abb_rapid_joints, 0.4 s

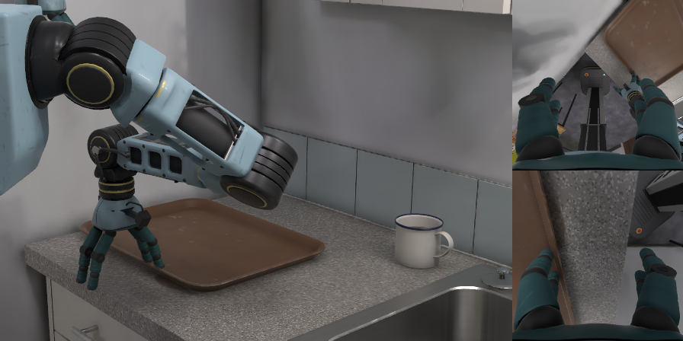R joints 24 52 -55 125 -132 92 105, 338 -190 24, 1 -1 -100, -71 71 -1, 112, tips 19 -67 131, 19 66 131, -19 66 131, -19 -67 131. L joints 138 -4 -128 68 150 -82 140, 474 -31 367, 0 0 -100, 0 -100 0, 112, tips 19 66 131, 19 -66 131, -19 -66 131, -19 66 131. Torso joints 839. Camera -991 -522 568, 96 7 -26, 8 -100 1
T_ROB_R: MoveAbsJ [24.2,52.4,-54.8,125.1,-132.1,91.8,104.8], vmax, fine, tool0;
T_ROB_R: g_MoveTo 111.7;
T_ROB_R: Set_thumb [18.5,-67.1,130.6];
T_ROB_R: Set_index [18.6,65.9,131.1];
T_ROB_R: Set_middle [-18.6,65.9,131.1];
T_ROB_R: Set_ring [-18.6,-67.2,130.6];
T_ROB_L: MoveAbsJ [138.3,-4.1,-128.1,68.2,150.2,-81.6,139.8], vmax, fine, tool0;
T_ROB_L: g_MoveTo 111.7;
T_ROB_L: Set_thumb [18.6,66.1,131.0];
T_ROB_L: Set_index [18.6,-66.2,131.0];
T_ROB_L: Set_middle [-18.6,-66.2,131.0];
T_ROB_L: Set_ring [-18.6,66.2,131.0];
Set_torso [839.1];

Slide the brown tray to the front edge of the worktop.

T_ROB_R: MoveAbsJ [18.6,52.7,-59.2,135.0,-138.9,93.8,113.8], vmax, fine, tool0;
T_ROB_R: Set_thumb [18.6,-65.8,131.2];
T_ROB_R: Set_index [18.6,65.7,131.2];
T_ROB_R: Set_middle [-18.6,65.7,131.2];
T_ROB_R: Set_ring [-18.6,-65.7,131.2];
T_ROB_L: MoveAbsJ [138.2,-4.2,-128.1,68.1,150.2,-81.7,139.8], vmax, fine, tool0;
